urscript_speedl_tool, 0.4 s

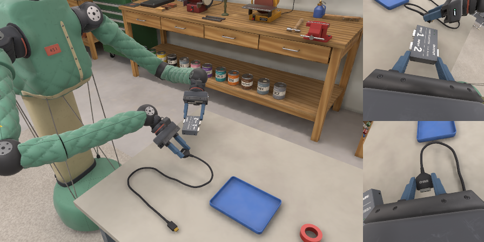R -40 766 882, 68 62 -40, -51 1 -86, 39. L 6 745 1095, -17 55 -81, -98 0 21, 65. Camera 1650, -4 57 82, 100 6 0

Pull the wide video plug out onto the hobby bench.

speedl(in_tool([-0.063, -0.012, 0.068, 0.00, -0.07, -0.01]), a=5) # right
rq_move(254) # right
speedl(in_tool([0.000, 0.001, 0.000, 0.00, 0.00, 0.00]), a=5) # left
rq_move(129) # left
